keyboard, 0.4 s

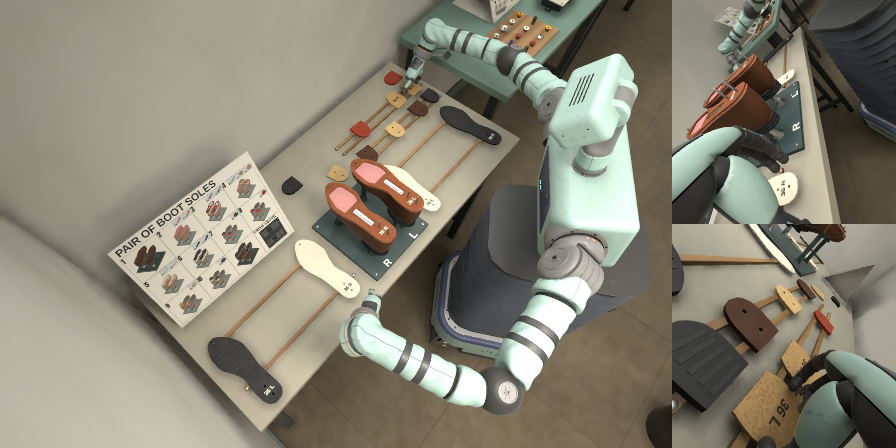R 273 1146 1190, 0 100 1, -66 0 -75, 33, tips 13 8 93, 13 70 92, 6 37 54. L 80 1023 294, 0 100 0, -22 0 -97, 63, tips 13 -1 105, 18 -77 105, 3 -77 105. Base. Camera 1158, 0 88 47, 100 1 0

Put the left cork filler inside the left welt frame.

R> r7 x15
